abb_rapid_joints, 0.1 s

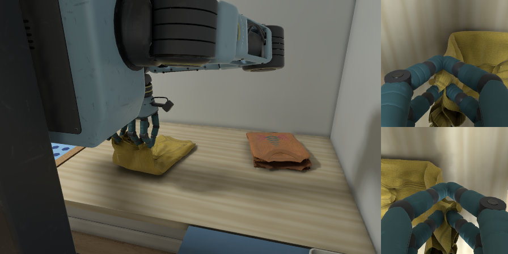R joints 78 28 -97 122 -106 85 103, 319 -36 134, 0 0 -100, -99 12 0, 0, tips 18 -2 131, 19 7 133, -19 9 133, -19 -6 133. L joints 80 36 -99 125 -105 83 84, 333 73 133, 0 0 -100, 99 -11 0, 0, tips 18 3 131, 19 -6 133, -19 -8 132, -19 8 132. Torso joints 756. Base. Camera -328 -364 465, 89 27 -38, 28 -96 -2
T_ROB_R: MoveAbsJ [78.3,27.8,-97.2,122.4,-105.7,85.1,102.8], vmax, fine, tool0;
T_ROB_R: g_MoveTo 0.0;
T_ROB_R: Set_thumb [18.5,-1.6,131.1];
T_ROB_R: Set_index [18.6,7.1,132.9];
T_ROB_R: Set_middle [-18.6,8.5,132.7];
T_ROB_R: Set_ring [-18.6,-6.5,132.6];
T_ROB_L: MoveAbsJ [79.9,35.8,-98.5,124.6,-105.2,82.9,83.8], vmax, fine, tool0;
T_ROB_L: g_MoveTo 0.0;
T_ROB_L: Set_thumb [18.4,3.1,130.8];
T_ROB_L: Set_index [18.6,-5.6,132.7];
T_ROB_L: Set_middle [-18.6,-7.9,132.0];
T_ROB_L: Set_ring [-18.6,8.3,131.6];
Set_torso [756.2];
Set_base [0.0,0.0,0.0];

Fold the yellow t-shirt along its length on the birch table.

T_ROB_R: MoveAbsJ [78.4,28.0,-97.1,122.2,-105.7,85.0,102.5], vmax, fine, tool0;
T_ROB_R: Set_thumb [18.5,28.4,109.1];
T_ROB_R: Set_index [18.6,-36.9,93.9];
T_ROB_R: Set_middle [-18.6,-35.3,94.7];
T_ROB_R: Set_ring [-18.6,36.4,93.8];
T_ROB_L: MoveAbsJ [80.0,35.9,-98.4,124.4,-105.1,83.0,83.5], vmax, fine, tool0;
T_ROB_L: Set_thumb [18.5,-25.1,110.2];
T_ROB_L: Set_index [18.6,38.3,92.8];
T_ROB_L: Set_middle [-18.6,35.5,95.1];
T_ROB_L: Set_ring [-18.6,-34.1,95.9];
Set_base [0.1,0.0,0.0];
